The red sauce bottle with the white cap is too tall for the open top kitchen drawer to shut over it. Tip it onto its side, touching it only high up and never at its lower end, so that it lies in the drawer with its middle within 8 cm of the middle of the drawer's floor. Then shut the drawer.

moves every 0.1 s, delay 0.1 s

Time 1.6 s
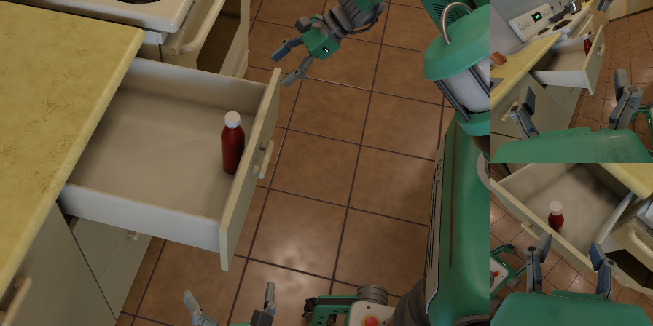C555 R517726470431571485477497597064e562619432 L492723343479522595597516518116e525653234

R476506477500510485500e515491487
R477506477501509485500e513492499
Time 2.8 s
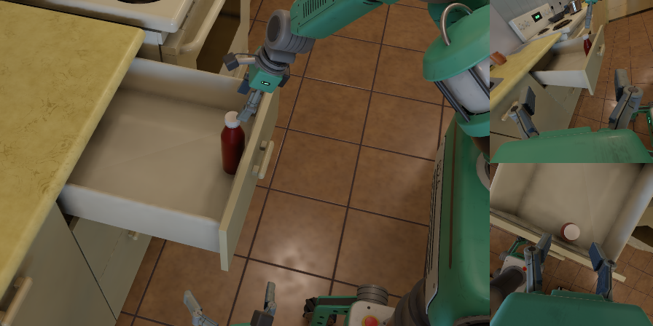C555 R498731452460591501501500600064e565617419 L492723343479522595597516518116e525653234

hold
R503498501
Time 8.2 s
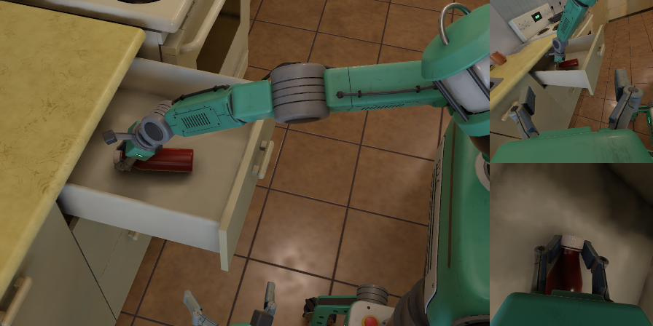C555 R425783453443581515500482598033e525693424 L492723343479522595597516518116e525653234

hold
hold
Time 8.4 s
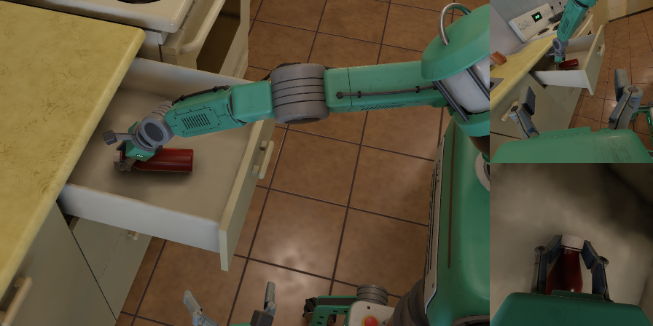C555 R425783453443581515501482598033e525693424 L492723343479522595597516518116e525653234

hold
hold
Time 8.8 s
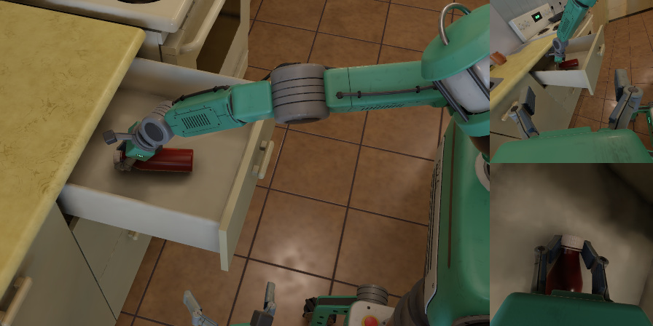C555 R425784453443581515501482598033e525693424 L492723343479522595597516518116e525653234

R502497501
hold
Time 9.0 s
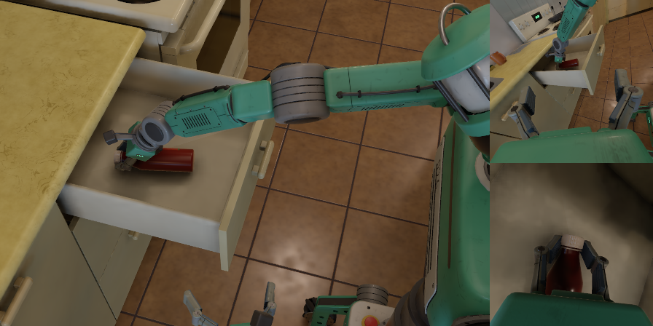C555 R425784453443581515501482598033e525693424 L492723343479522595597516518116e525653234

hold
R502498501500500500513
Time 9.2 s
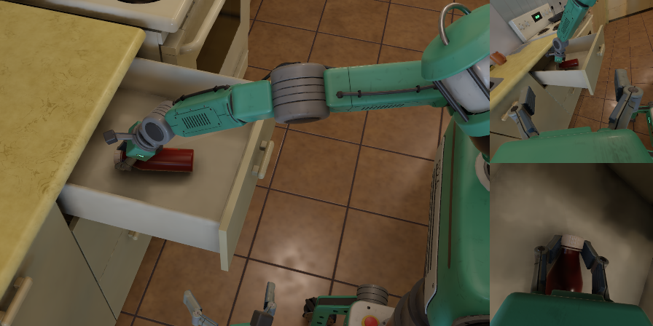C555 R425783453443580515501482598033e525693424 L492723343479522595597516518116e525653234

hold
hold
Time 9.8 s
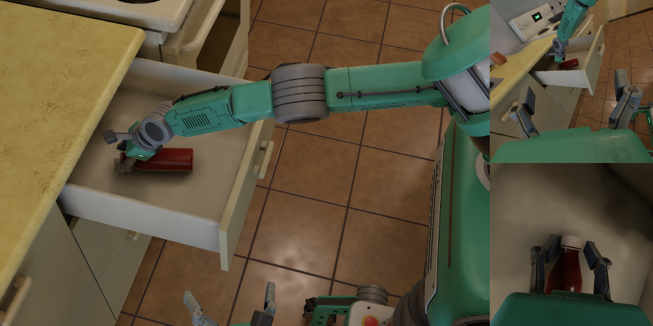C555 R425783453443581515501482598046e525693424 L492723343479522595597516518116e525653234

R506492500
R509486499
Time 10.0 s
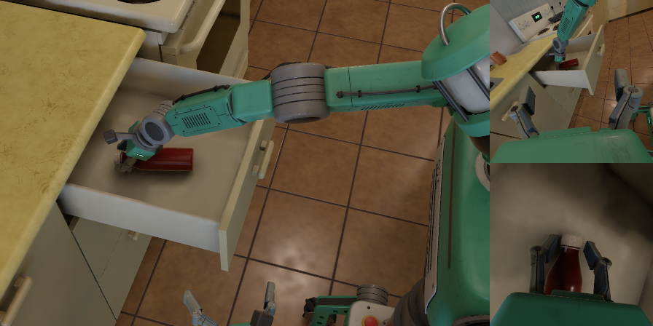C555 R425783453443581515501482598046e525693424 L492723343479522595597516518116e525653234

R514476498
R520469497
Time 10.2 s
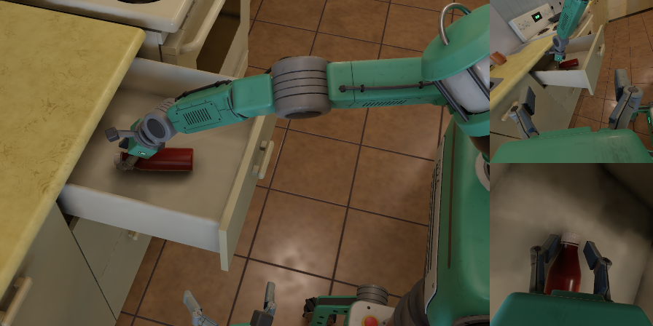C555 R427780453443580515501482598046e525689424 L492723343479522595597516518116e525653234

R524463496
R526461495
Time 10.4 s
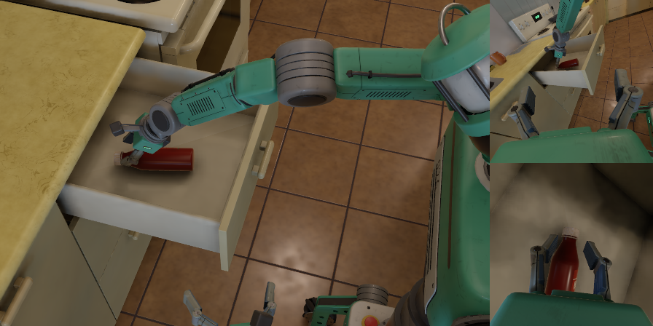C555 R432773451442580515501482598046e526678423 L492723343479522595597516518116e525653234

R527460494
R526460495
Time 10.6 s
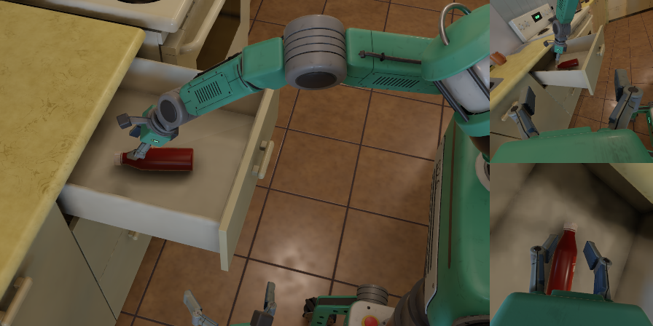C555 R437764450442580515501482598046e529667423 L492723343479522595597516518116e525653234

R524463496
R522467497
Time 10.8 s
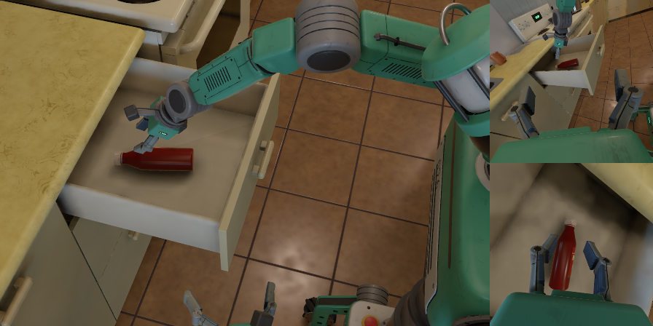C555 R442755448442580515501482598046e533656423 L492723343479522595597516518116e525653234

R517475499
R511483500
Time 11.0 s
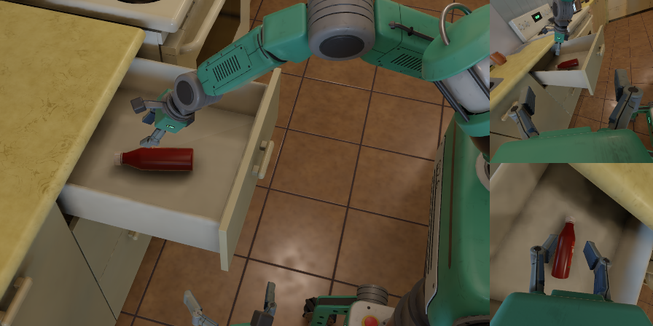C555 R446749447442580515501482598046e537648422 L493723343479522595597516518116e525653234

R506492500
hold
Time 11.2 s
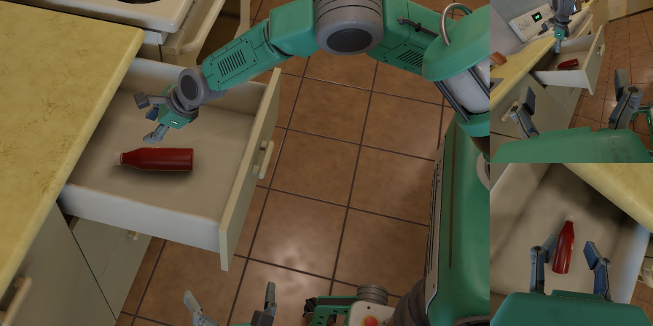C555 R448746447442580515501482598046e539644421 L493723343479522595597516518116e525653234

hold
hold
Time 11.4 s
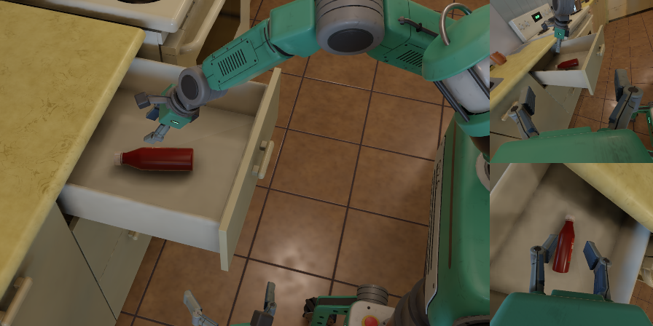C555 R448746447443581515501482598046e539644421 L492723343479522595597516518116e525653234

hold
hold
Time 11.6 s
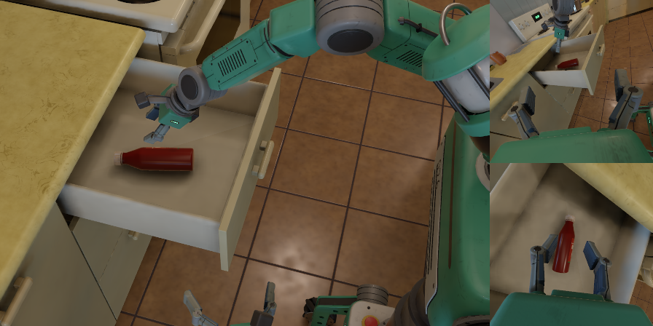C555 R448746447443581515501482598046e539644421 L492723343479522595597516518116e525653234

R501499501
hold
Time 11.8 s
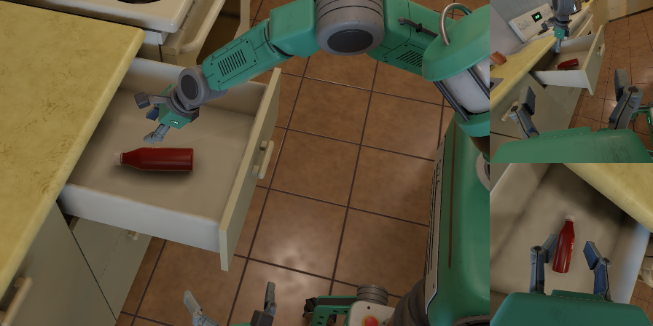C555 R448746447443581515501482598046e539644421 L492723343479522595597516518116e525653234

R501499501
hold
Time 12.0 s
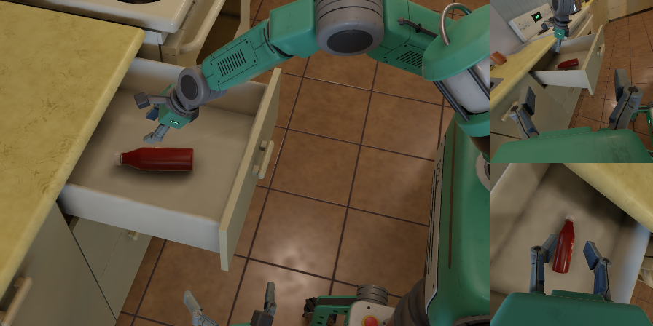C555 R448746447443581515501482598046e539644421 L492723343479522595597516518116e525653234

hold
R509498497499501501460
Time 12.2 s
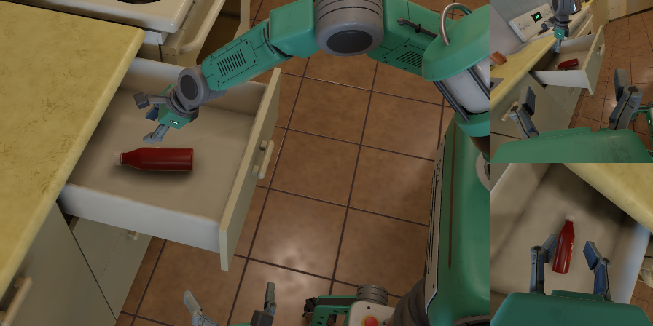C555 R448746447443581515501482598046e539644421 L492723343479522595597516518116e525653234

R518497492499501502460
R530494487499502503460
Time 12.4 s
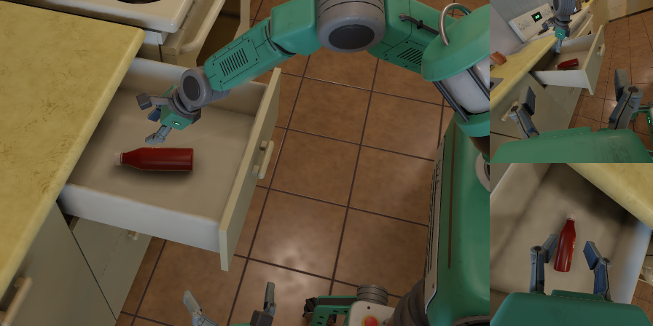C555 R450746446442580515502483599046e540643422 L492723343479522595597516518116e525653234

R540492482498503504460e517475531
R546491478498503505479e519476531
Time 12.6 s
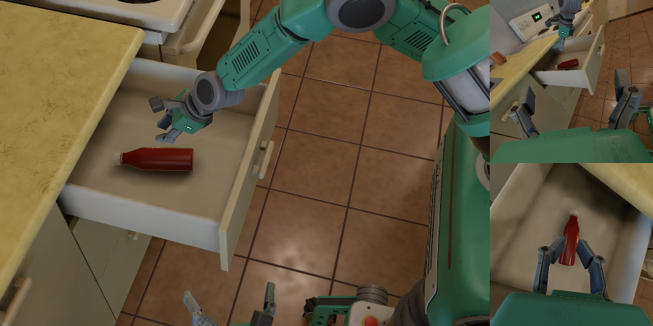C555 R457745442440579516504484599007e543638427 L492723343479522595597516518116e525653234

R548490476498503505500e518480524
R548490476498504504500e516484516
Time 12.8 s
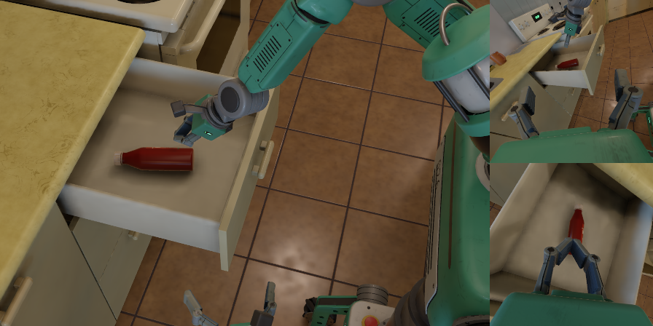C555 R467743437437576516507485599000e547632435 L493723343479522595597516518116e525653234

R548492476497504504500e514487509
R548496476497503505500e510492503
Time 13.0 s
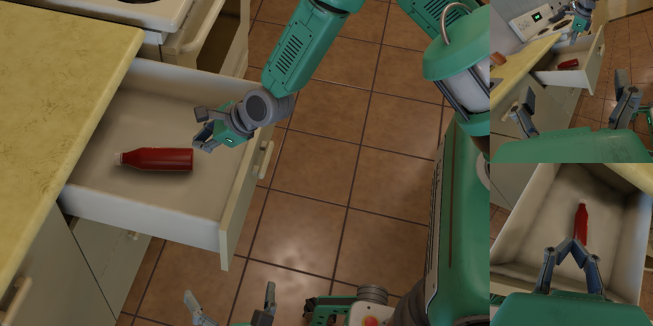C555 R478741432435575517510487599000e552628440 L493723343479522595597516518116e525653234

R548500475498504505500e504496498
R547506474498504505500e495503493
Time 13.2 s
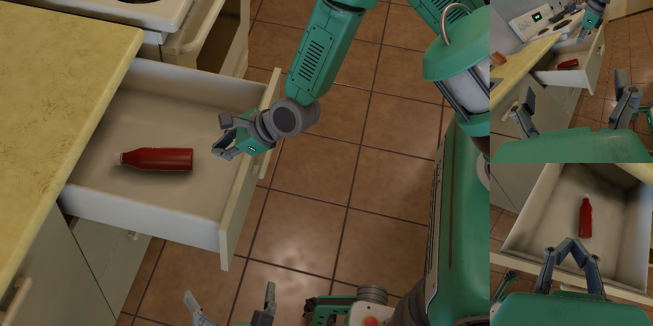C555 R488740426433572516513490599000e554625441 L493723343479522595597516518116e525653234

R544514475497504505500e486512486
R536525475497505506500e470530489
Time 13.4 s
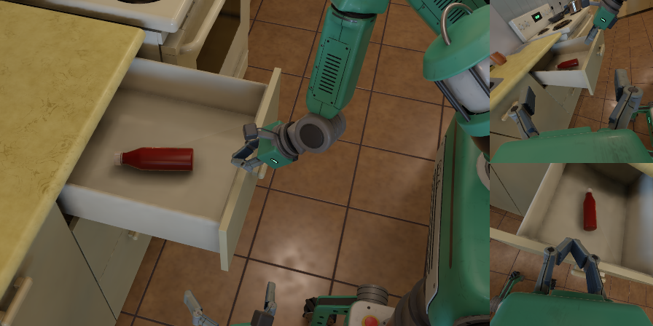C555 R498742420430570518516492598000e554625440 L493723343479522595597516518116e525653234

R526535477497505507500e456552500
R510539484497505506500e455564508
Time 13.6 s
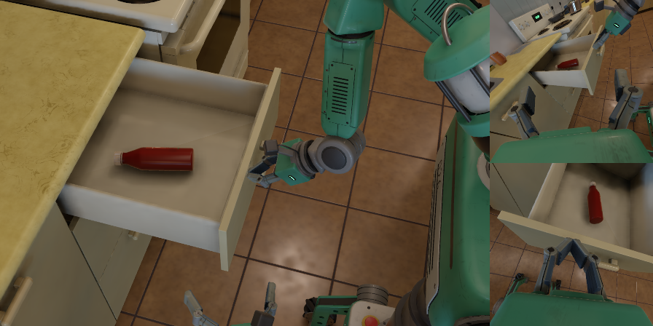C555 R505748415428566519520495598000e548631437 L493723343479522595597516518116e525653234

R496538491497504505500e463563514
R489529496498503504500e475552517
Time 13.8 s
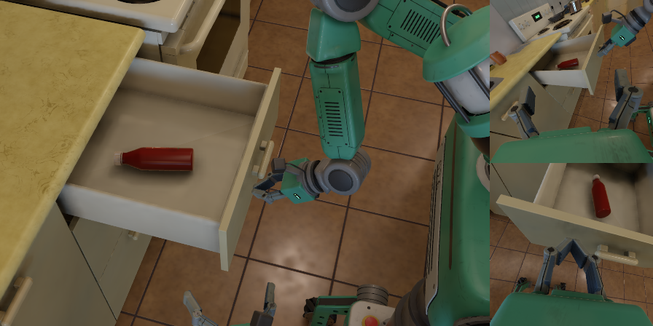C555 R506757411426564520524498597000e538645439 L492723343479522595597516518116e525653234

R489520499499502503500e485538516
R490510501e494521509 L502498501
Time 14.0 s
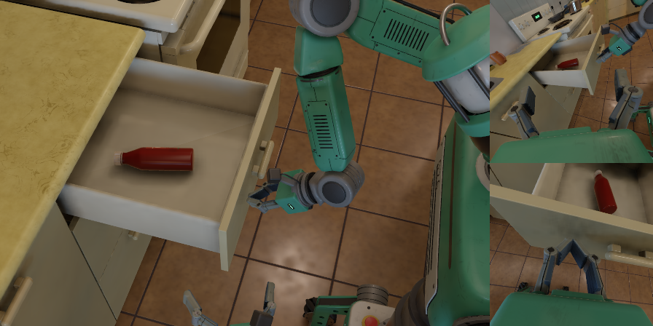C555 R503763411425562521526500596000e532656442 L492723343479523595597516518116e525653234

R491504502500500501500
R487500504500500501500
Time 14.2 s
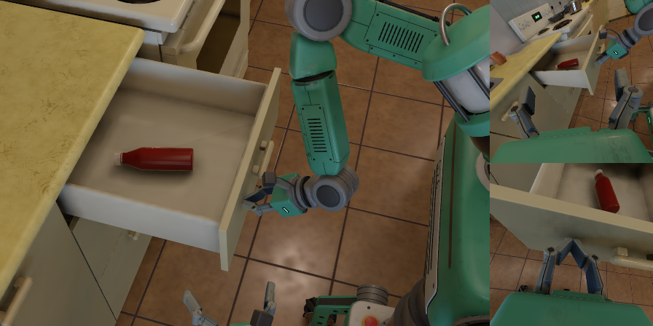C555 R501766411424561521527500596000e531661445 L492723343479523595597516518116e525653234

R481499506
R472499509500500502500
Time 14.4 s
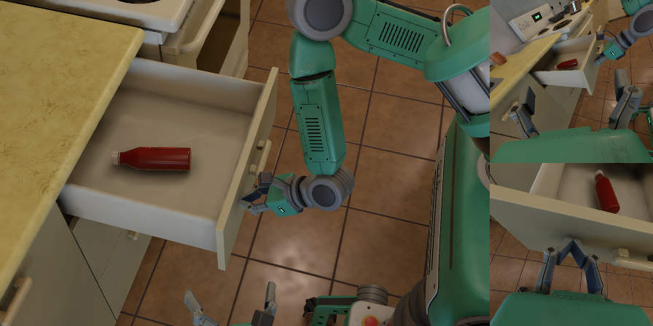C555 R498766412424561521527500596000e531662445 L493723343479522595597516518116e525653234

R467499510500500503500
R461498512501500503500e500501505
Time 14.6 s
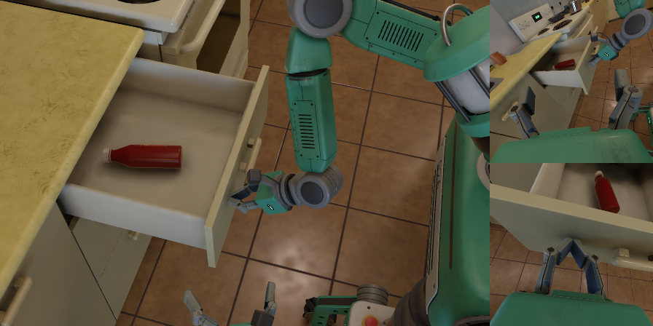C555 R492766413423560521527500596000e531662447 L493723343479522595597516518116e525653234

R458498513501500503500e500501503
R456498513501500503500e499504503
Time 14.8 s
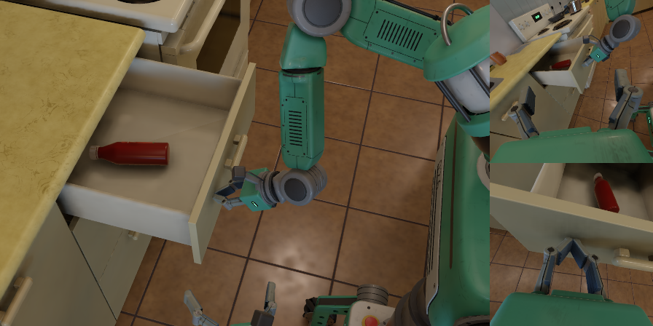C555 R483766416422558522527500596000e531662449 L493723343479522595597516518116e525653234

R456498513501500503500e498507503
R457497513501500503500e498507503
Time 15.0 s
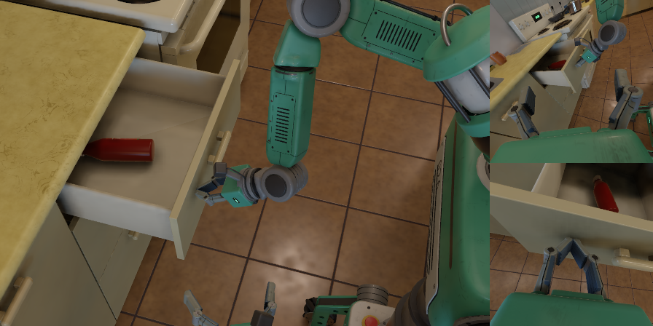C555 R473766418421557522527500596000e531663449 L493723343479522595597516518116e525653234

R457497513500500503500e497510501
R457498513500500504500e496513500
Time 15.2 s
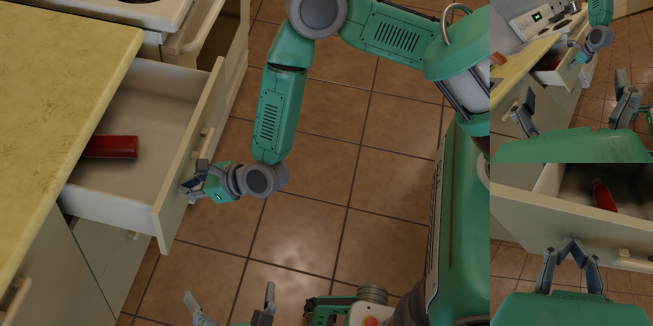C555 R464766421420555522527500596000e530665450 L492723343479522595597516518116e525653234

R457498513501500504500e495516498
R457498513501500503500e495516496
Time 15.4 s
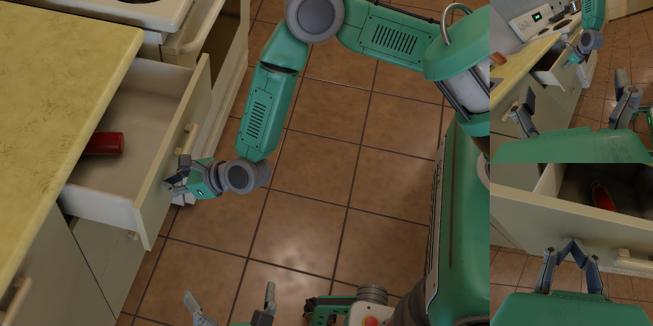C555 R454766424418553523527500596000e530667450 L493723343479522595597516518116e525653234

R458498513501500503500
R458498513501500503500
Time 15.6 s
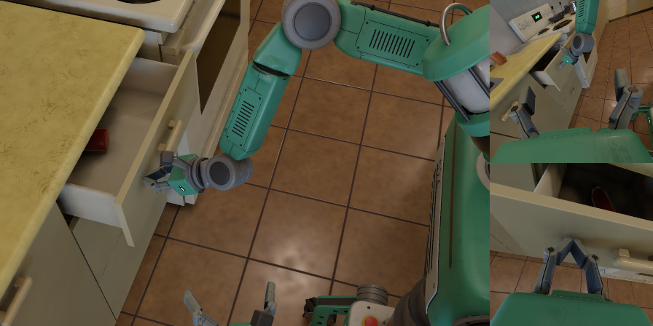C555 R444766426417551523527500596000e529670450 L492723343479522595597516518116e525653234

R458498513501500503500
R457498513500500503500
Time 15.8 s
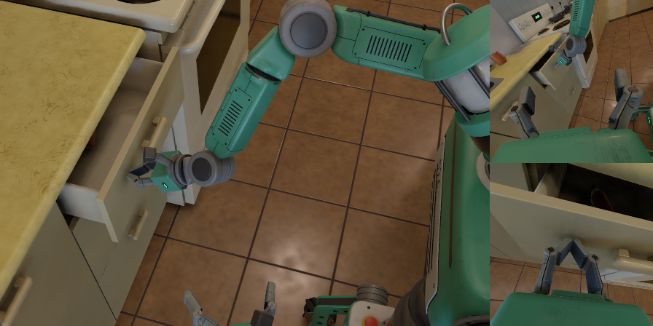C555 R435766429416549523527500596000e528674449 L493723343479522595597516518116e525653234

R458498513500500503500
R462498512501500503500e495529486
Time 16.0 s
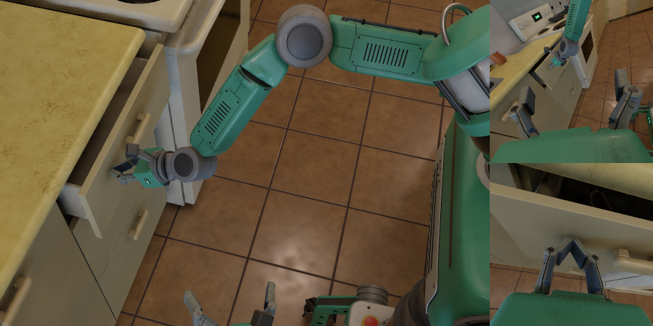C555 R425766432415548523527500596000e527680448 L493723343479522595597516518116e525653234

R466498511501500503500e495531484
R473498508e498527487
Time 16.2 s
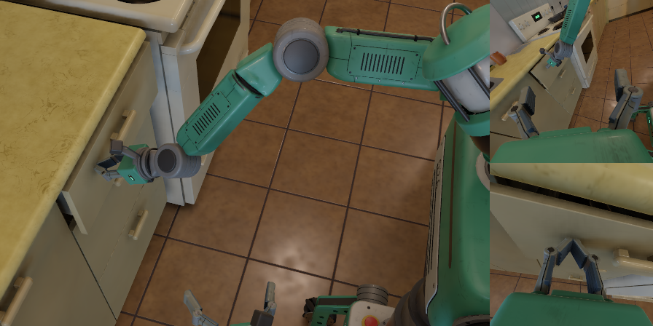C555 R417766434414546524527500596000e526686445 L492723343479522595597516518116e525653234

R480498507500500502500
R487499505
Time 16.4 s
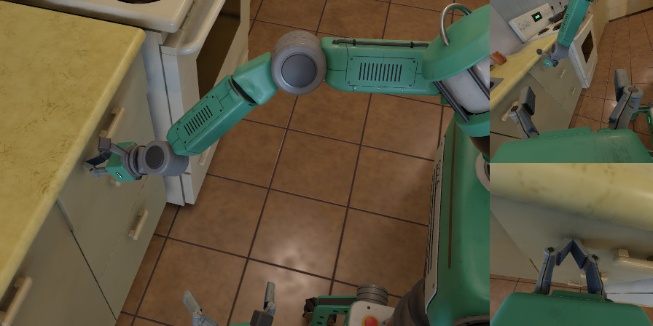C555 R411766436414545524527500596000e525691442 L492723343479522595597516518116e525653234

R492498503
R494498503
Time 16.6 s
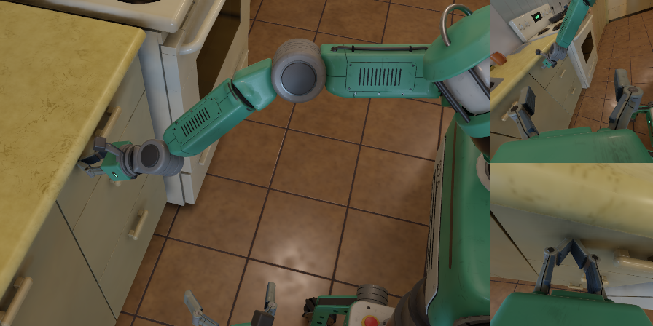C555 R409766436413544524527500596000e525695441 L493723343479522595597516518116e525653234

hold
hold
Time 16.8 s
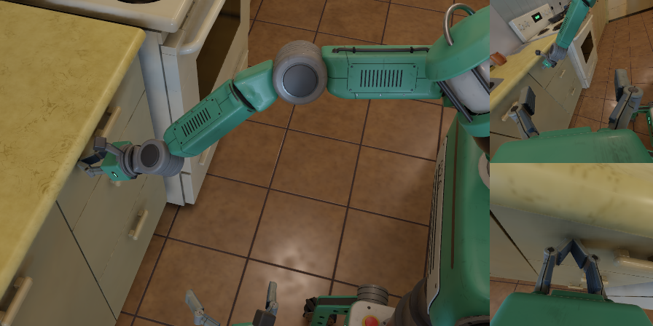C555 R409766436413544524527500596000e525696440 L493723343479522595597516518116e525653234

hold
R501498502500500500540
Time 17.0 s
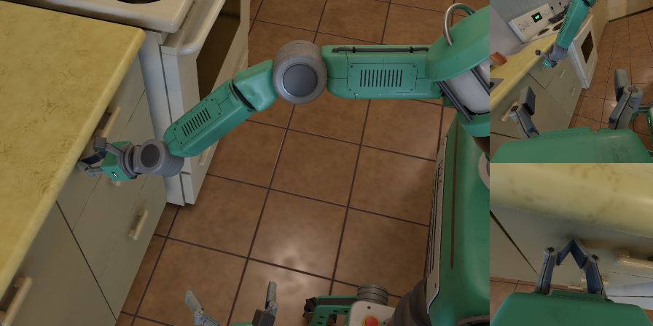C555 R409766436413544524527500596000e525696440 L493723343479522595597516518116e525653234

R509497499500500500540
R524496495500500501540
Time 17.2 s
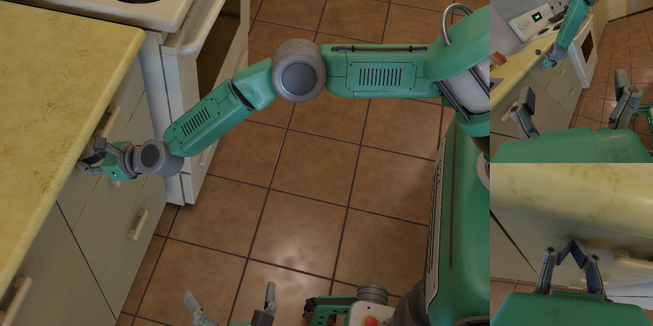C555 R409766436413544524527500596000e525695441 L492723343479522595597516518116e525653234

R537494491500500501540
R541492490500500500540
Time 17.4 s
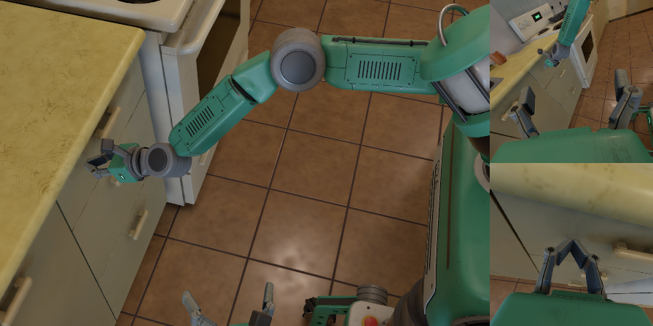C555 R415766434413543524527500596002e525690443 L492723343479522595597516518116e525653234

R540494490500500500540e504474507
R531496492500500500533e503482503
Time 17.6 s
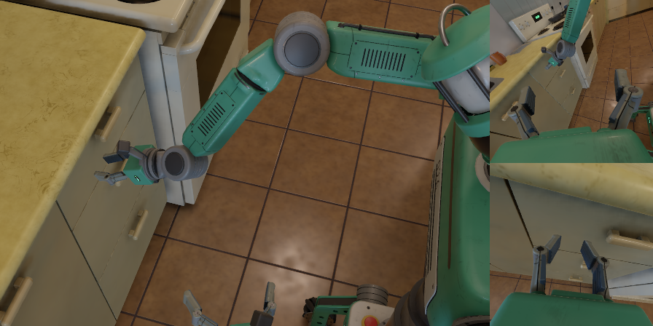C555 R424764432413543524527500596040e526683446 L492723343479522595597516518116e525653234

R521497495e502490501
R511498498e501496500
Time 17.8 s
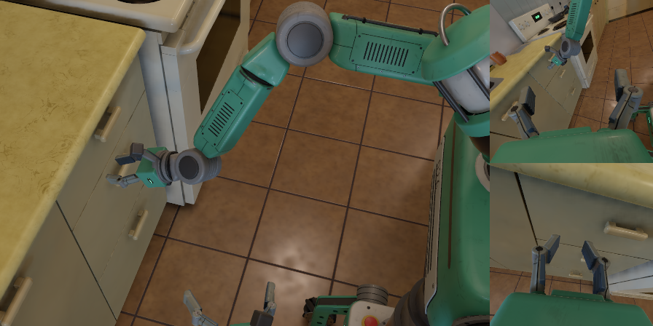C555 R430764430413543524527500596046e527678447 L492723343479522595597516518116e525653234

R505499500
hold
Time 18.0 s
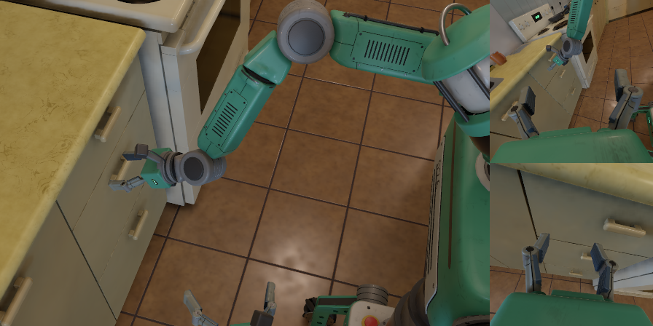C555 R431764430413543524527500596070e527677448 L492723343479522595597516518116e525653234

hold
hold
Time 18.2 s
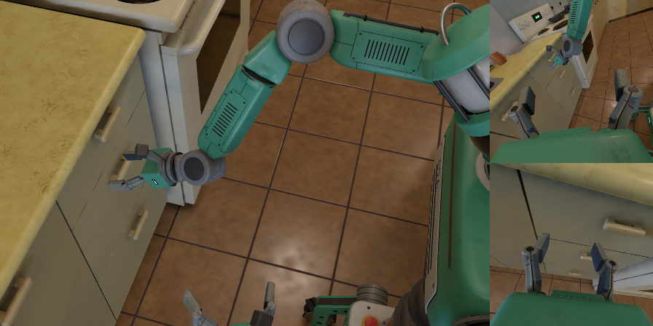C555 R431764430413543524527500596070e527677448 L492723343479522595597516518116e525653234

hold
hold
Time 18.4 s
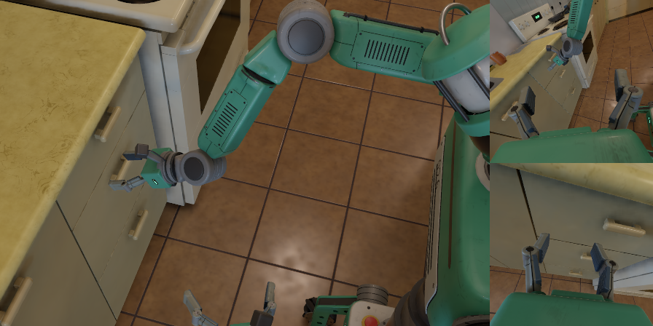C555 R431764430413543524527500596070e527677448 L492723343479522595597516518116e525653234

hold
hold
